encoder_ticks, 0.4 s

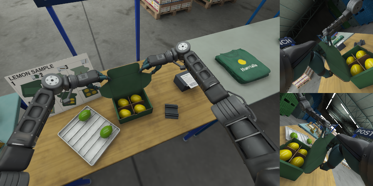R joints 54 33 -32 51 112 -81 -87, 663 -235 205, 17 51 -84, 7 85 52, 41, tips 13 8 125, 16 85 126, 6 43 75, -10 40 66. L joints 61 19 -54 57 115 -58 -79, 666 0 209, 16 -52 -84, -2 85 -53, 41, tips 13 -8 124, 15 -85 125, 6 -44 74, -10 -40 66. Torso joints 376. Camera 225 -26 728, 51 -20 -83, -37 -93 0
2663,2418,1682,2633,3324,1131,1056,41,13,8,125,16,85,126,6,43,75,-10,40,66,2738,2267,1439,2699,3361,1385,1153,41,13,-8,124,15,-85,125,6,-44,74,-10,-40,66,376

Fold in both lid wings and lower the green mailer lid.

2592,2440,1700,2691,3384,1222,1293,23,15,20,123,16,73,125,6,43,70,-10,40,63,2677,2288,1460,2753,3393,1474,1374,41,16,-9,125,15,-85,125,6,-44,74,-10,-40,65,377
